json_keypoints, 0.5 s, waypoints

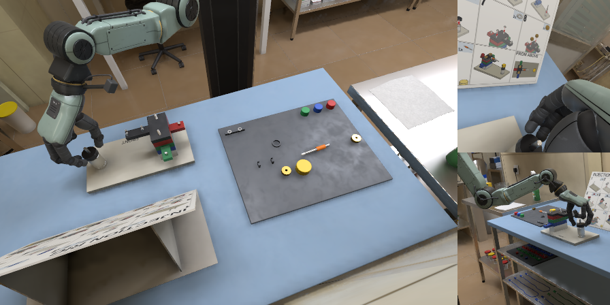R 688 -202 89, 0 -1 -100, 92 -38 0, 40, tips 20 26 148, 31 86 150, 8 86 150, -13 48 80. Base. Camera 936 246 600, -51 -14 -85, -20 98 -4
{"arm": {"points": [688.4, -200.7, 208.9, 660.1, -190.3, 88.9, 715.9, -213.3, 88.9], "thumb": [19.6, 26.5, 148.3], "index": [31.0, 85.7, 149.6], "middle": [7.6, 86.1, 150.0], "ring": [-13.3, 48.4, 79.7]}, "base": [0.0, 0.0, 0.000]}

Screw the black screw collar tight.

{"arm": {"points": [688.6, -203.8, 208.1, 659.3, -211.2, 88.0, 718.0, -195.4, 88.1], "thumb": [18.9, 26.0, 148.4], "index": [31.0, 85.7, 149.5], "middle": [7.6, 86.0, 150.0], "ring": [-13.3, 49.0, 79.0]}}
